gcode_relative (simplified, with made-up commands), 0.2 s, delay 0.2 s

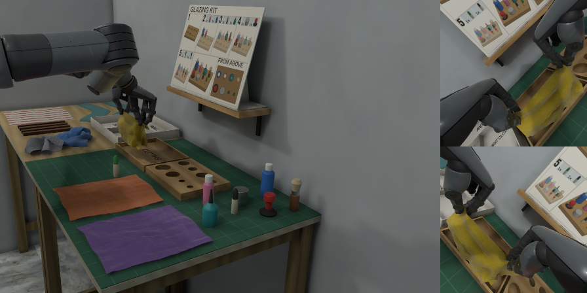R 603 131 165, 5 1 -100, 98 20 5, 0, tips 14 38 124, 24 51 125, 6 51 125, -14 43 56. L 605 293 164, 5 0 -100, -98 21 -5, 0, tips 15 -36 124, 24 -52 125, 6 -51 126, -14 -43 56. Base. Camera 49 -1109 531, 55 77 -32, 82 -57 5

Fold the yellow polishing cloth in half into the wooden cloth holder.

T1 G91 G1 X6.1 Y0.2 Z-9.7
T2 G91 G1 X6.7 Y0.1 Z-10.2
